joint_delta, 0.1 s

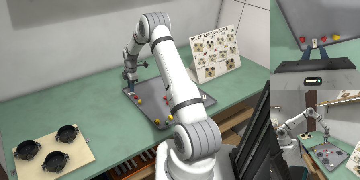R joints 64 53 84 0 43 -91, 335 -558 60, 0 0 -100, -46 89 0, 31. Torso joints 545. Base. Camera 189 457 824, 9 -79 -60, -99 -12 0

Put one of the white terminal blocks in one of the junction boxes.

R500504496499501506500
